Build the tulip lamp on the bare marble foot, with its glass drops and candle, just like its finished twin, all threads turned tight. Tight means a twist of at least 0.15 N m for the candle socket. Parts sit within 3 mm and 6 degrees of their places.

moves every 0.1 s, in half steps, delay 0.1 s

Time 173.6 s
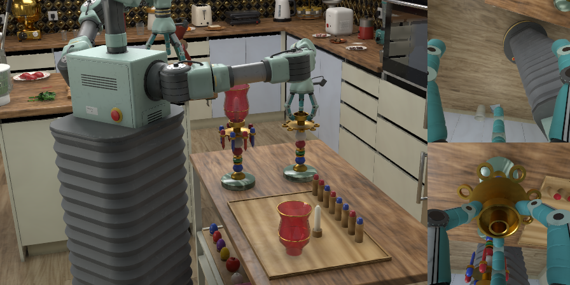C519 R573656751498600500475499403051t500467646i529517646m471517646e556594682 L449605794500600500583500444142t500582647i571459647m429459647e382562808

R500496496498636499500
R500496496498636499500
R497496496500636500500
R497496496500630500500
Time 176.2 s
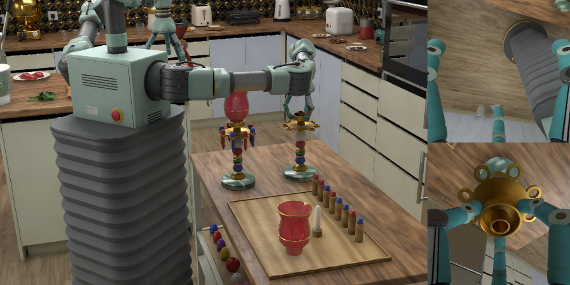C519 R574655751500600501457499590055t500466646i532518647m470519646e557603681 L449605794500600500583500444142t500582647i571459647m429459647e382562808

R496448498t500495500i503502500m496501500
R496448500i501501500
R496462500
Rm499499500
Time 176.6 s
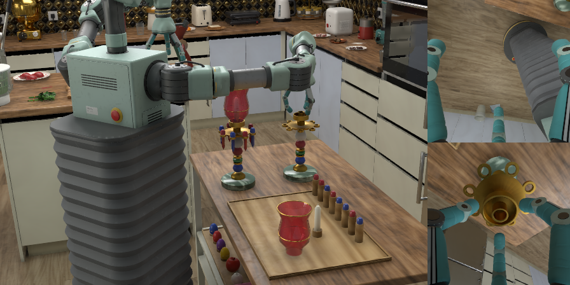C519 R574648751501600501457499590063t500461646i535519647m466521646e557599681 L449605794500600500583500444142t500582647i571459647m429459647e382562808

hold
hold
R500496482500494500500t500504500i496498500m503498500
R503492466500486500500t500512500i489494500m510494500
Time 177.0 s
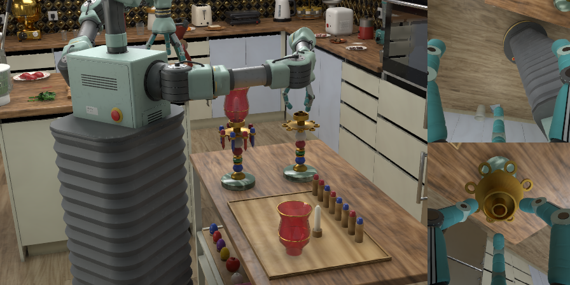C519 R574646751500600501457499590063t500460646i535519647m465520646e557598682 L449605794500600500583500444142t500582647i571459647m429459647e382562808

R507472439500476500500m510494500
R509452422500466500500t500512500i489494500m510494500
R511436403500460500500m507496500
R512438393498456499500t500507498i491495497m509495497
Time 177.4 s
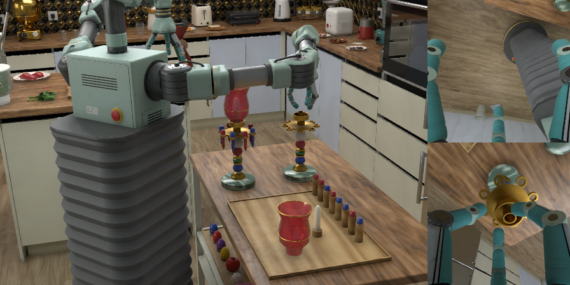C519 R575641741500600501444499583037t500474646i523513647m476513647e558596674 L449605794500600500583500444142t500582647i571459647m429459647e382562808

R513456391498456499500t500502500i497499500m502499500
R514480393498458499500t500504499i494497498m505497498
R512518401500460500500t500513495i484491492m516491492
R511550412499460502500t500501500i498498500m502499500
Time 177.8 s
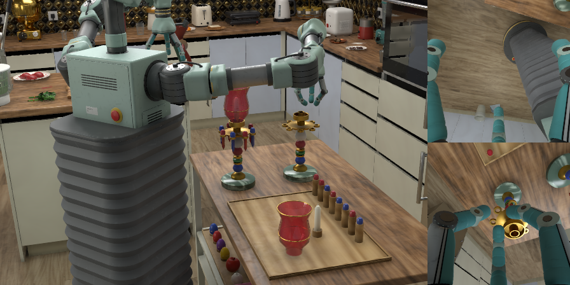C519 R578636721501600501423500564017t500483644i513508644m486508643e558591654 L449605794500600500583500444142t500582647i571459647m429459647e382562808

R509582427497458501500t500508497i490494495m510494496
R507600439498454499500t500494504i509505505m492505505
R503614453498454499500t500495503
R502620463500454500500
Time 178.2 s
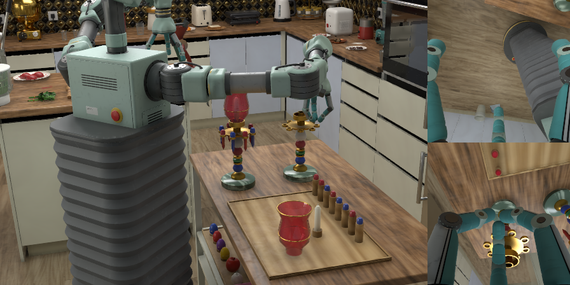C519 R580649711500600500411500545013t500484645i511506644m488507644e557596645 L449605794500600500583500444142t500582647i571459647m429459647e382562808

R500622473500454500500
R499624479500454500500t500499500
R498624486500454500500
R497624492500456500500
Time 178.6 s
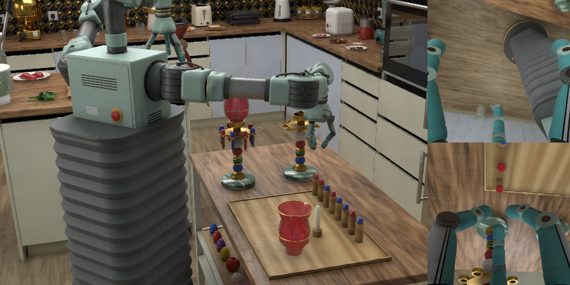C519 R581670706500600500402500520025t500480647i517510647m482510646e555603640 L449605794500600500583500444142t500582647i571459647m429459647e382562808

R497614496501462498500
R497600496501472498500
R497576496501484498500
R496554498
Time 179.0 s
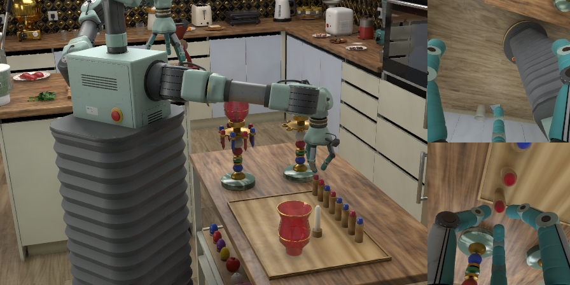C519 R581692705500600500400500498025t500479647i518510647m482510646e555610643 L449605794500600500583500444142t500582647i571459647m429459647e382562808

R497530501
hold
hold
R496496498
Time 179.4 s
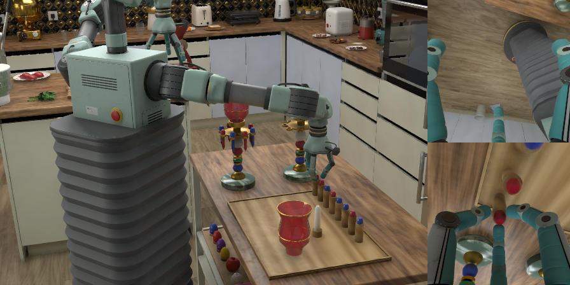C519 R581696705500600500400500497025t500479647i518510647m482510646e555612643 L449605794500600500583500444142t500582647i571459647m429459647e382562808

hold
Rt500504500i496498500m503498500
Rt500505500m504498500
Rt500505500i495497500m504498500
Rt500505500i495497500m504497500
Rt500505500i499500500m501500500
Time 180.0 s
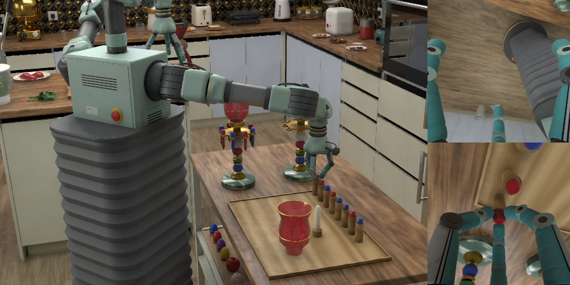C519 R581696705500600500400500497017t500484647i514508647m485509647e555612643 L449605794500600500583500444142t500582647i571459647m429459647e382562808

Rt500502499i497498498m503498499
R496498500t500505497i492495495m508496496
Rt500508495i487492493m513492493
R496496500t500509495i487492492m513493492
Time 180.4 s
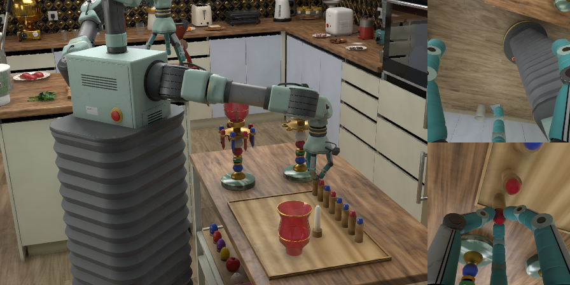C519 R581696705500600500400500497015t500486647i513508647m486508647e555612643 L449605794500600500583500444142t500582647i571459647m429459647e382562808

R496488498i487493493
R498476499m512493493
R498454499m512494494
R498436499
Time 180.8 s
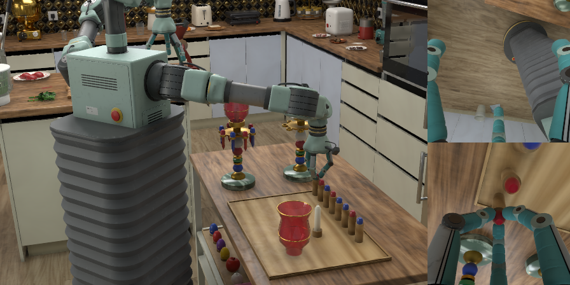C519 R581695705500600500400500497013t500486646i513507646m486508646e555612643 L449605794500600500583500444142t500582647i571459647m429459647e382562808

R498416499500502500500
R502404501500504500500
R518402513500510500500
R539406525500518500500
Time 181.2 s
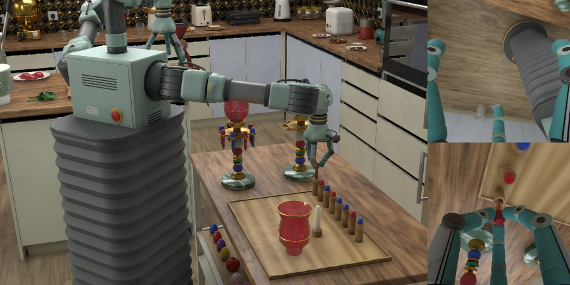C519 R581683705500600500400500498013t500486646i513507646m486508646e555607641 L449605794500600500583500444142t500582647i571459647m429459647e382562808

R560414545500524500500
R576418559500528500500
R582420573500528500500
R581422581498530499500
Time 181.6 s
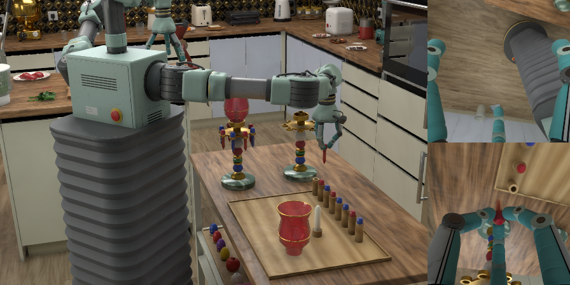C519 R592667713500600501401500512013t500486646i513507646m486508646e558603653 L449605794500600500583500444142t500582647i571459647m429459647e382562808

R569422591498530499500
R554424600498530499500
R533424605501528498500
R512428608501528498500
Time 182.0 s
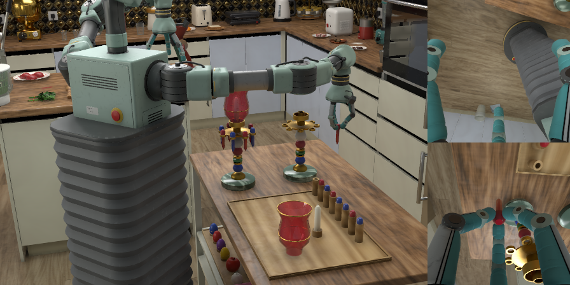C519 R603656726499600500404499527013t500486646i513507646m486508646e558598671 L449605794500600500583500444142t500582647i571459647m429459647e382562808

R483434609501528498500
R456440610499530497500
R428448603499530497500
R408458593499530497500
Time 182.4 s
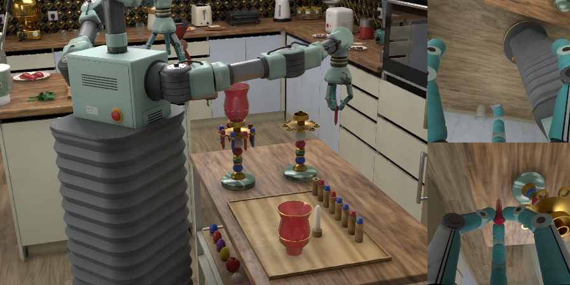C519 R602644747500600500410500545013t500486646i513507646m486508646e551590698 L449605794500600500583500444142t500582647i571459647m429459647e382562808

R392470581500530500500
R385482568500528500500
R396498550502526501500
R416510535502520501500
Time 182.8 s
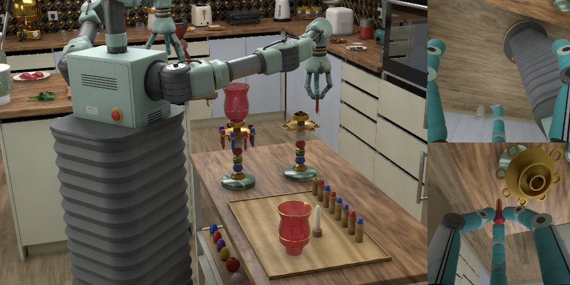C519 R587639760500600500418501558013t500486646i513507646m486508646e550589700 L449605794500600500583500444142t500582647i571459647m429459647e382562808

R447524517
R473530509500506500500
R491524500
R496512498
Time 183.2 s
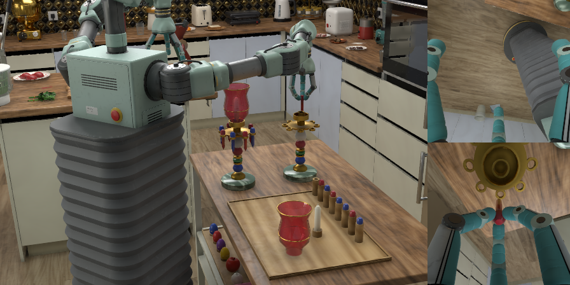C519 R576642765500600500424500565013t500486646i513507646m486508646e551592699 L449605794500600500583500444142t500582647i571459647m429459647e382562808

hold
hold
hold
hold
R495510497i487495493m513494493
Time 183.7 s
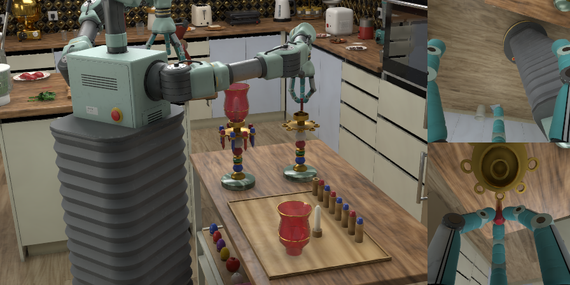C519 R576644765500600500424500565013t500486646i513507646m486508646e551593699 L449605794500600500583500444142t500582647i571459647m429459647e382562808

R493524497
R493544497
R495554496
R497562496
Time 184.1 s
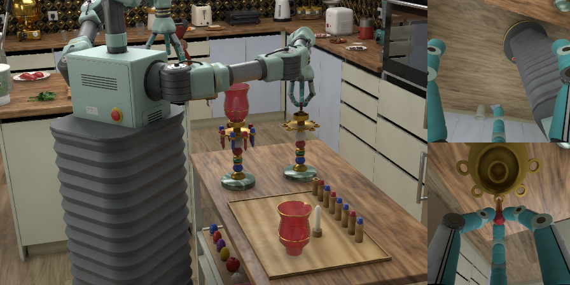C519 R576649765500600500424500565013t500486646i512507646m486508646e552595698 L449605794500600500583500444142t500582647i571459647m429459647e382562808

R497564496
R496552498
R496536498
R496518498
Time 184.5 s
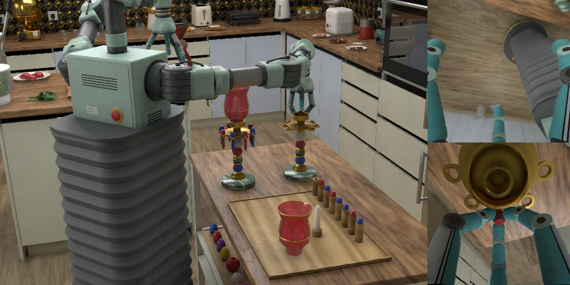C519 R576660765500600500424500565013t500486646i512507646m486508646e552602698 L449605794500600500583500444142t500582647i571459647m429459647e382562808

hold
hold
hold
hold
R498498499t500506497i491495495m510496495
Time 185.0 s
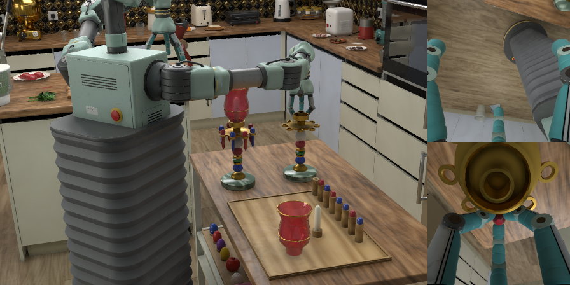C519 R576661765500600500424500565013t500486646i512507646m486508646e552604698 L449605794500600500583500444142t500582647i571459647m429459647e382562808

R498496499t500502499i497498499m503499499
R498490499t500499500i501500500m499500500
R496482498t500498500i501501500m498501500
R496462498500498500500t500497500i502502500m497501500
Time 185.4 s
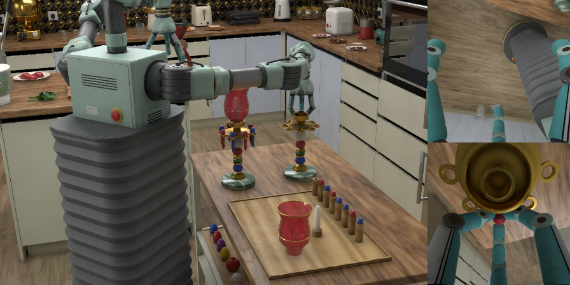C519 R576661765500600500424500565015t500485646i514508647m485508646e552603698 L449605794500600500583500444142t500582647i571459647m429459647e382562808

R496440494500494500500t500497500i502502500m498501500
R498414486500488500500t500497500i502502500
R500400473500480500500i502501500
R501408452500476500500t500498500
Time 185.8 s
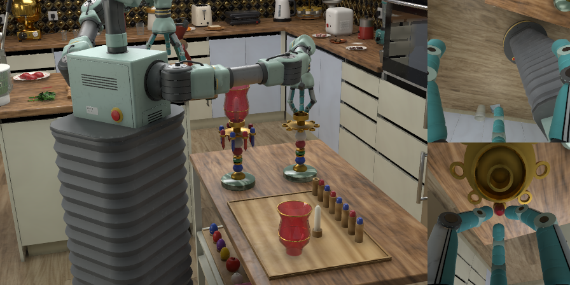C519 R576653765500600500422500563021t500482646i516510647m483510647e552598697 L449605794500600500583500444142t500582647i571459647m429459647e382562808

R505428431500476500500
R508460406500476500500i501500500
R512484388499474502500
R514508376499470502500
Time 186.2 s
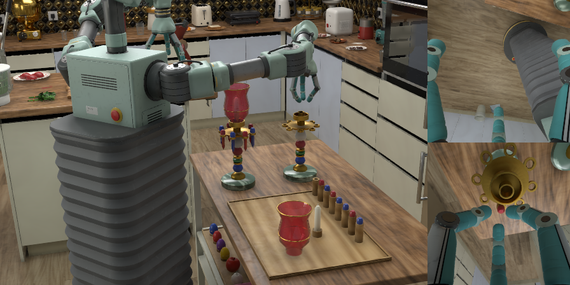C519 R577640755501600500414501552024t500480646i517510647m483510647e555591687 L449605794500600500583500444142t500582647i571459647m429459647e382562808

R514526371499470502500
R511540372500470500500
R511546376500470500500
R510552378500470500500
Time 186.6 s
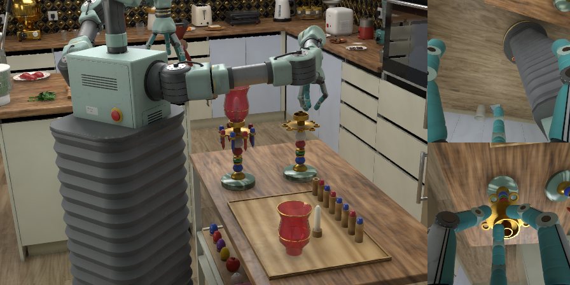C519 R580644734500600500407500536024t500480646i517510647m483510647e558593666 L449605794500600500583500444142t500582647i571459647m429459647e382562808

R510556383500470500500
R510562383500470500500
R511564385500470500500
R510568387500470500500
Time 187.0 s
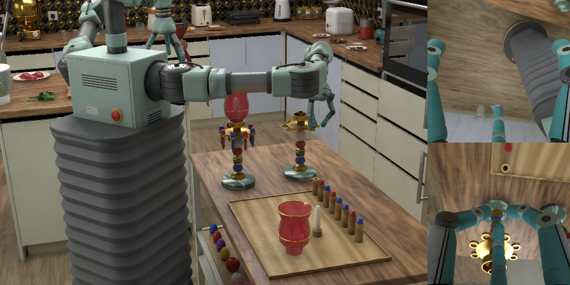C519 R582654714500600500402500519024t500480646i517510647m483510647e557598647 L449605794500600500583500444142t500582647i571459647m429459647e382562808

R509572391500470500500
R508580397500468500500
R509588404500470500500
R506598419498470499500
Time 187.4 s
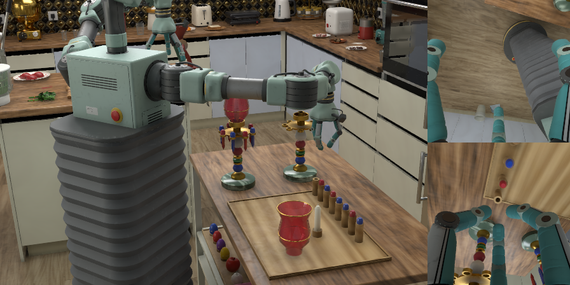C519 R584666695500600501400500501024t500480646i517510647m483510647e553601631 L449605794500600500583500444142t500582647i571459647m429459647e382562808

R505606434498472499500
R501604456500476500500
R501596476500482500500
R498574490
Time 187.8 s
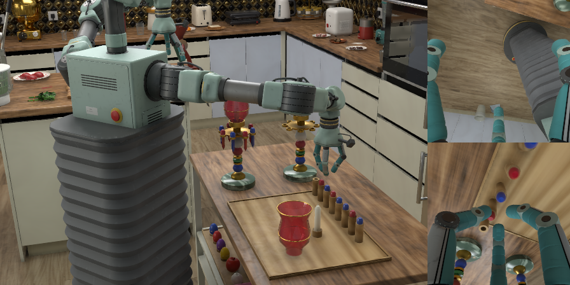C519 R586684683500600500401500484024t500480646i517510647m483510647e550603625 L449605794500600500583500444142t500582647i571459647m429459647e382562808

R496554498
R496528500
hold
R496500498
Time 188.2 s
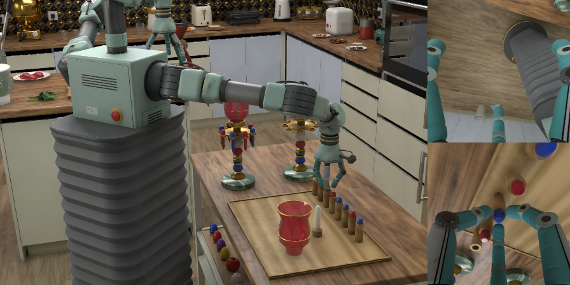C519 R586695682499600500402499480024t500480646i517510647m483510647e551606628 L449605794500600500583500444142t500582647i571459647m429459647e382562808

hold
hold
R498498499t500503500i496498500m504498500
Rt500504500i496497500
Rt500504500i496497500m504498500
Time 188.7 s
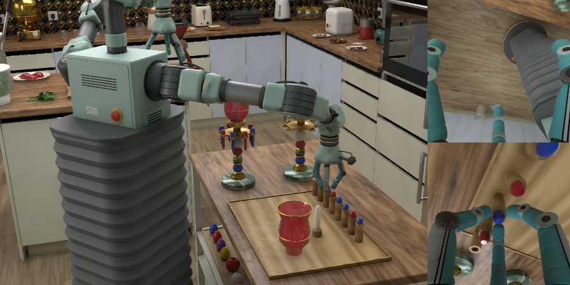C519 R586696681500600500402500480023t500481646i517510647m483509647e551606628 L449605794500600500583500444142t500582647i571459647m429459647e382562808

R497498501t500504501i495497500m505497500
Rt500504501i499500500m501500500
Rt500501499i496498498m503498498
Rt500505496i491495495m508496495
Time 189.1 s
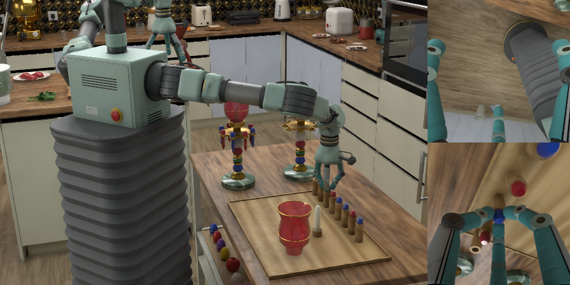C519 R586696682500600500402500480016t500485648i514508648m486508647e551606628 L449605794500600500583500444142t500582647i571459647m429459647e382562808

Rt500508495i487492493m513493493
R498488499t500509495
R498474499t500508496i488493493
R498452499
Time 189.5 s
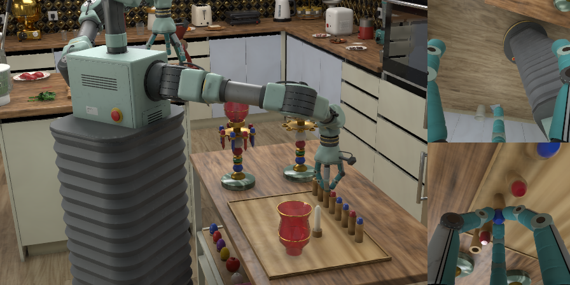C519 R586696682500600500402500480013t500485646i513507647m487507646e551606628 L449605794500600500583500444142t500582647i571459647m429459647e382562808

R498432499
R497410501
R495394506
R490386526
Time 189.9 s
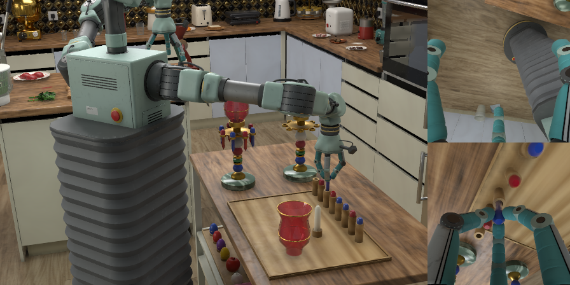C519 R586684682500600500402500480013t500485646i513507646m487507646e550604625 L449605794500600500583500444142t500582647i571459647m429459647e382562808

R483386549500502500500
R477392575
R473398592500504500500e528484567 Le504502500
R471404601500504500500
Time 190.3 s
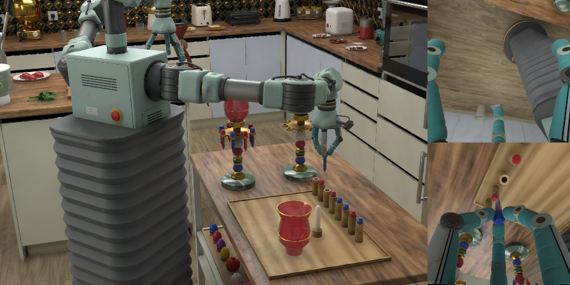C519 R583664692500600500402500481013t500485646i513507646m487507646e552601629 L449605794500600500583500444142t500582647i571459647m429459647e382562808

R469408605500504500500
R467410609500504500500
R466412610
R468416611500504500500
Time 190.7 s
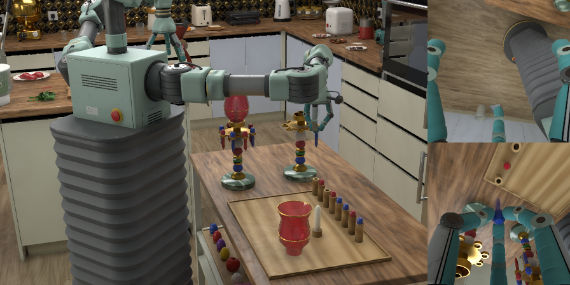C519 R579651708500600500401500483013t500485646i513507646m487507646e555598639 L449605794500600500583500444142t500582647i571459647m429459647e382562808

R467418613
R466422615500504500500
R466424617500504500500
R465430618
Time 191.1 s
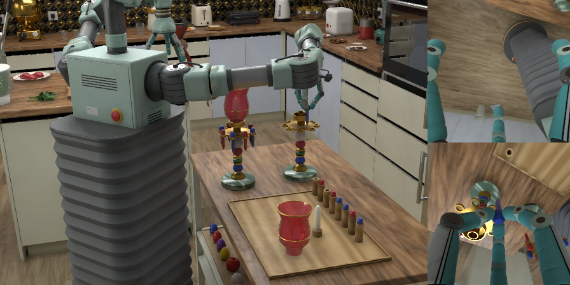C519 R574638728500600500401500485013t500485646i513507646m487507646e558592657 L449605794500600500583500444142t500582647i571459647m429459647e382562808

R466436621500504500500
R464454620
R466472617501504498500
R470504599
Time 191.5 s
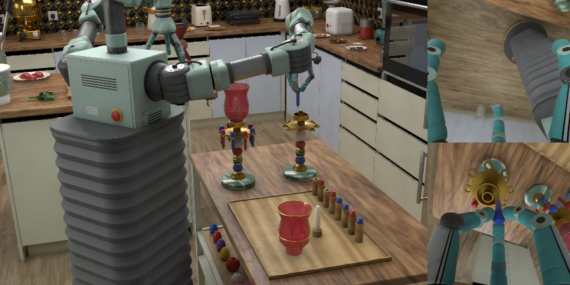C519 R568628751499600500401499488013t500485646i513507646m487507646e555584683 L449605794500600500583500444142t500582647i571459647m429459647e382562808

R476532577501502498500
R483564549500502500500
R488580530
R494576513502502501500
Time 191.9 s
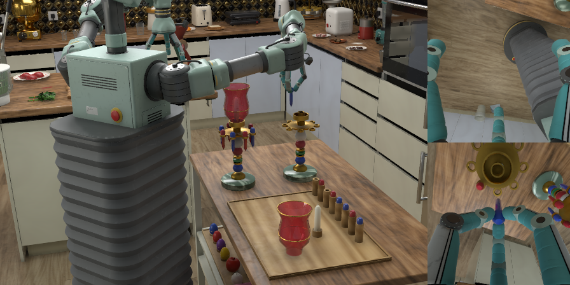C519 R565634762500600499401500489013t500485646i513507646m487507646e553586692 L449605794500600500583500444142t500582647i571459647m429459647e382562808

R496558505
R498532499
hold
hold
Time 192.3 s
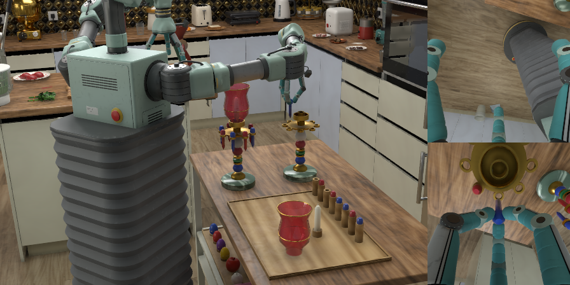C519 R565644763499600500401499489013t500485646i513507646m487507646e553593693 L449605794500600500583500444142t500582647i571459647m429459647e382562808

R496498498
hold
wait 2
R499508497
R499522497
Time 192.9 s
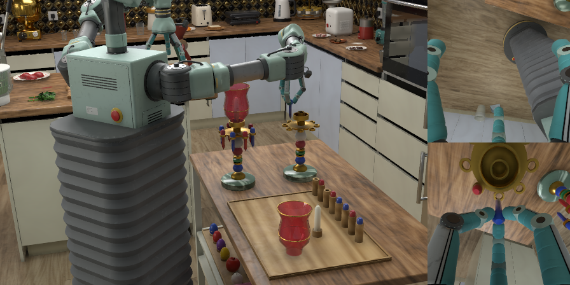C519 R565644763500600500401500489013t500485646i513507646m487507646e554594693 L449605794500600500583500444142t500582647i571459647m429459647e382562808

R499542497
R498556499
R496564498
R496564498
